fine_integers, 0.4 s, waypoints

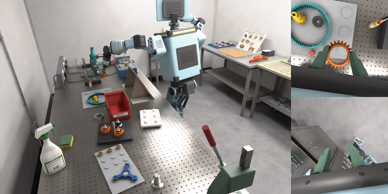R 369 -250 365, 18 -1 -98, -69 -72 -12, 41. L 122 727 189, 12 32 -94, 94 -35 0, 51. Base. Camera -1565 1321 833, 76 -46 -46, -54 -84 -5
36855,-24993,36519,-28454,11601,-2719,4134,12236,72651,18911,-23925,-16581,-4285,5060,0,0,0

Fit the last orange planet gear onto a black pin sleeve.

36720,-25008,36541,-28447,11599,-2743,4134,12114,72637,18936,-23929,-16588,-4308,4075,-8142,2246,14
